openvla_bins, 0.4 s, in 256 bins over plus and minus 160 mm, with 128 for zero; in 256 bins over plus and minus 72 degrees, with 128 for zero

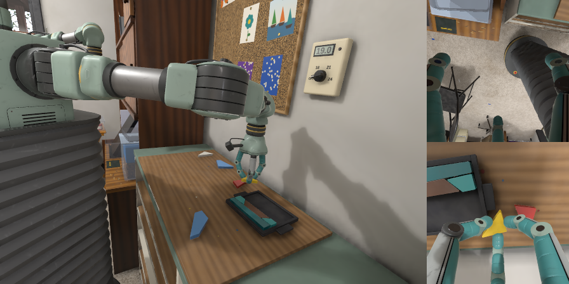R 119 117 673, -8 95 29, 10 -28 95, 21, tips 0 -18 147, 16 9 146, -16 9 146. L -547 -250 948, -8 95 29, 91 19 -37, 142, tips 0 82 147, 71 -41 147, -71 -41 147. Base. Camera 374, 8 -95 -29

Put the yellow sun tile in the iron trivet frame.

142 138 119 127 137 131 10 128 128 128 128 128 128 128 128 128 128 128 128 128 128 128 255 128 128 128 128 128 128 128 128 128 128 128 128
